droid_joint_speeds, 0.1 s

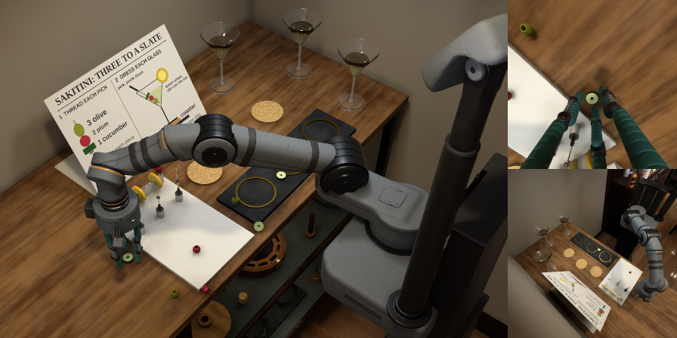R joints -6 -37 64 52 -21 76 21, 577 356 20, -1 0 -100, -1 100 0, 38. Torso joints 817. Camera -268 945 1369, 42 -54 -73, -78 -62 1

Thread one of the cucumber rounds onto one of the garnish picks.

[-0.02, 0.04, 0.04, -0.04, 0.00, 0.00, -0.01, 0.71, 0.000]
